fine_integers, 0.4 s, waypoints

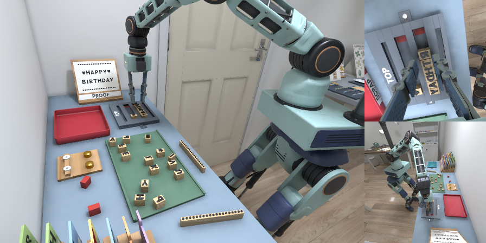R 546 -295 67, 1 0 -100, -95 -31 -1, 30. Base. Camera 546 547 427, -21 -85 -48, -98 19 9
54561,-29523,6720,-25385,18394,-108,2987,0,0,0

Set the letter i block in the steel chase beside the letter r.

51945,-19603,7509,-26670,16608,-52,2988,0,23,1
